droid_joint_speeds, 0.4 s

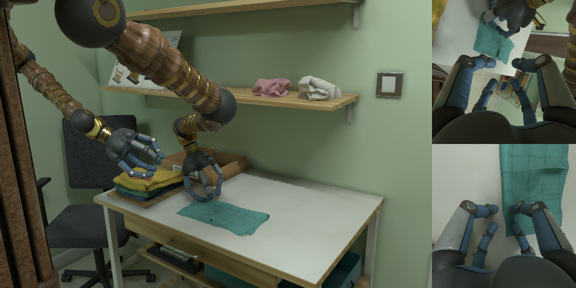R joints 7 58 -95 65 51 -95 -70, 668 -30 29, 0 -42 -91, -70 64 -30, 45, tips 0 -30 179, 29 0 178, 0 35 179, -35 0 179. L joints 59 81 -142 136 -23 -34 -50, 474 56 197, 47 -67 -57, 81 7 58, 54, tips 0 37 179, 37 0 179, 0 -37 179, -37 0 179. Torso joints 452. Base. Camera -358 -874 617, 76 59 -28, 61 -79 -4

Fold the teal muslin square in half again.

[0.04, 0.01, 0.00, 0.06, 0.00, -0.03, 0.01, 0.68, 0.000, -0.016, 0.001, 0.015, 0.000, 0.001, 0.001, 0.008, -0.001, -0.001, 0.000, 0.000, 0.00, 0.00, 0.00, 0.00, 0.00, 0.00, 0.00, 0.72, 0.000, 0.000, 0.000, 0.000, 0.000, 0.000, 0.000, 0.000, 0.000, 0.000, 0.000, 0.000, 0.000, 0.000, 0.000, 0.000]
